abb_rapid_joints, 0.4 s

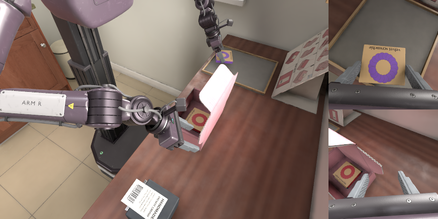R joints 14 57 -30 109 -41 -19 60, 535 -192 181, 56 44 -70, 62 -79 1, 65. L joints -20 70 -15 108 -25 -40 102, 426 425 69, 47 20 -86, 39 -92 0, 98. Torso joints 845. Base. Camera 628 -494 679, -34 54 -77, 85 52 -1
T_ROB_R: MoveAbsJ [14.4,56.9,-29.8,108.6,-40.7,-19.0,59.8], vmax, fine, tool0;
T_ROB_R: g_MoveTo 65.2;
T_ROB_L: MoveAbsJ [-20.3,70.1,-14.9,107.6,-25.2,-40.3,101.7], vmax, fine, tool0;
T_ROB_L: g_MoveTo 98.4;
Set_torso [845.4];
Set_base [0.0,0.0,0.0];

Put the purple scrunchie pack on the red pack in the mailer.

T_ROB_R: MoveAbsJ [14.4,57.0,-29.7,108.6,-40.8,-18.9,59.9], vmax, fine, tool0;
T_ROB_L: MoveAbsJ [-16.6,69.7,-16.4,111.7,-29.5,-43.4,103.1], vmax, fine, tool0;
T_ROB_L: g_MoveTo 96.1;
